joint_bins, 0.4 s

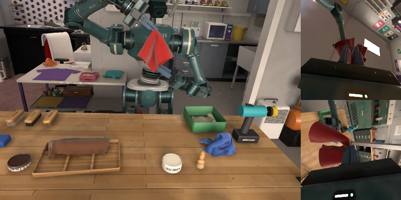R joints 118 35 -87 83 143 -66 52, 469 -9 507, 1 81 -58, 0 58 81, 2. L joints 18 23 -24 108 142 -46 -65, 424 25 334, 10 -85 52, 95 -7 -30, 17. Torso joints 496. Base. Camera 1352 -60 604, -90 5 -43, 3 100 6

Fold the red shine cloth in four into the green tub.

128 128 128 128 128 128 128 0 134 129 128 130 127 132 135 40 128 128 128 128
